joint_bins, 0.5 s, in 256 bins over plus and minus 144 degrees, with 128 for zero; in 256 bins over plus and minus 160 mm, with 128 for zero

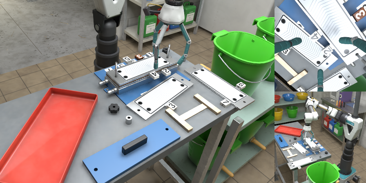R joints 127 46 -112 118 107 -85 -35, 541 -196 106, 2 -7 -100, -20 98 -7, 100, tips 0 -56 199, 49 28 200, -49 29 199. Torso joints 284. Base. Camera 987 -841 587, -51 58 -63, 72 69 7

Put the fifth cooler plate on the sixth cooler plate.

132 137 125 137 128 126 146 146 128 128 128 128 128 128 128 128 128 128 128 128 128
